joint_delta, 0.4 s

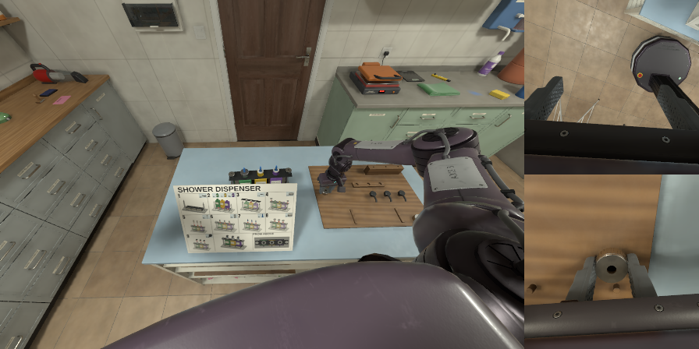R joints 77 54 -122 64 -47 10 -63, 477 -460 25, 0 0 -100, 19 98 0, 35. L joints 17 137 -17 112 -76 43 103, 326 483 458, 0 0 -100, 0 -100 0, 110. Torso joints 909. Base. Head -17 52. Camera 127 -23 753, 59 -18 -79, -30 -95 0

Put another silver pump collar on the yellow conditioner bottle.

R547525501551461485480465 B500500500 E501500
